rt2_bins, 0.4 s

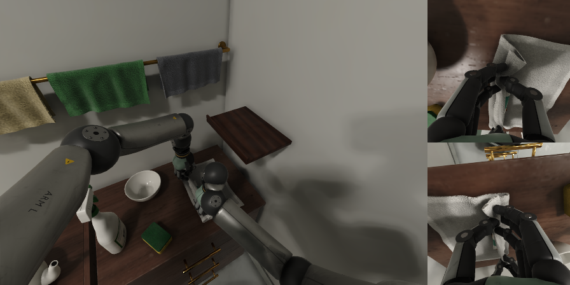R 483 -25 51, 9 16 -98, -35 93 12, 2, tips 0 -10 145, 23 -1 144, 0 10 148, -23 -3 145. L 653 50 52, 5 4 -100, 36 -93 -2, 3, tips 0 10 144, 23 5 144, 0 -10 148, -23 0 144. Base. Head -8 42. Camera 139 -11 706, 73 -10 -67, -14 -99 0

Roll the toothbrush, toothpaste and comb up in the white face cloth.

0 131 121 127 125 126 129 171 128 107 131 128 147 129 128 146 130 128 149 129 130 121 127 126 127 128 171 128 149 131 128 106 129 128 110 129 128 109 129 128 128 128 128 128
